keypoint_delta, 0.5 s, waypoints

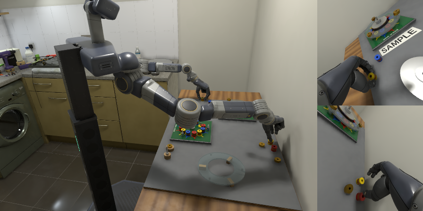R 498 638 873, 29 95 -8, 61 -12 78, 44, tips 15 17 124, 24 76 126, 6 77 125, -10 41 66, -21 39 60. L 263 674 1399, 0 100 0, -98 0 20, 18, tips 15 -30 124, 24 -63 125, 6 -63 125, -10 -40 65, -21 -39 59. Base. Camera 707, -3 45 89, 100 6 0

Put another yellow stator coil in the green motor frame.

R500500500497501497503500504t500500500i500500500m500500500r500500499l500500500 L488466475519501498485500502t501484495i499509497m500508497r500500496l501500495 B500500500
